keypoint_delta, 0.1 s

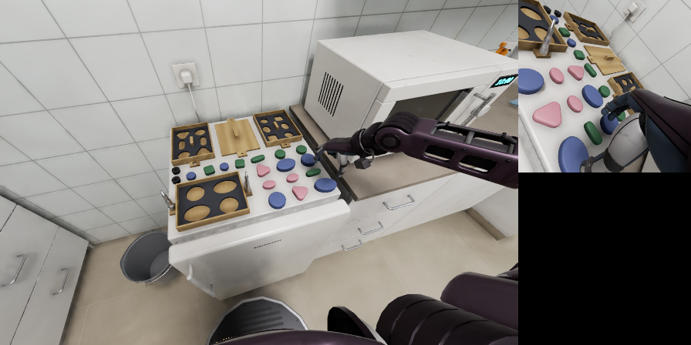R 201 410 368, 0 100 0, -63 0 78, 65, tips 12 0 104, 20 78 106, 5 78 105, -8 34 56, -18 33 50. Base. Camera 516, 0 77 64, 100 0 0

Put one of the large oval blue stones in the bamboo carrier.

R521508504499501503502501494t500501500i500500500m500500500r500500500l500500500 B500500500
